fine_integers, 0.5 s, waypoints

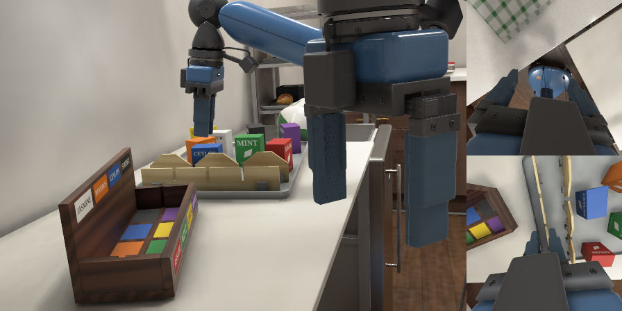R 474 -428 135, 11 -9 -99, -62 -79 0, 20. L 562 156 165, 0 0 -100, 0 -100 0, 94. Base. Camera 787 418 287, -39 -89 -23, -91 42 -8
47372,-42809,13547,29189,-10070,2114,1986,56188,15578,16489,31416,-1,-8,9400,0,0,0

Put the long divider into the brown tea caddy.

47274,-42800,5901,29166,-10091,2079,1986,56198,15590,16477,31417,0,-4,9400,-10,9,0
